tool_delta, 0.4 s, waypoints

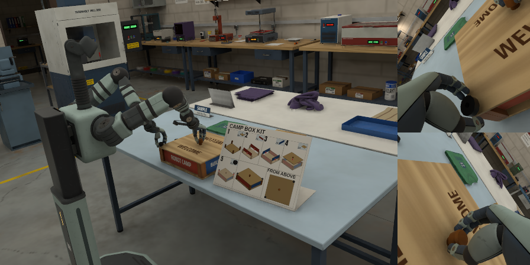R -65 695 1788, 0 100 3, 60 -2 80, 20, tips 12 22 104, 21 52 105, 5 56 105, -8 36 47. L -278 704 1817, -1 100 0, -52 0 -85, 42, tips 13 -12 104, 20 -67 105, 5 -66 105, -8 -34 55. Base. Camera 1613, -3 34 94, 99 10 0

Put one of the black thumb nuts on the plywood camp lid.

R500500500500500500485t501523492i497487495m500487494r500500500 L499500500500500499492t500495500i500505500m500504500r500500500 B500500500
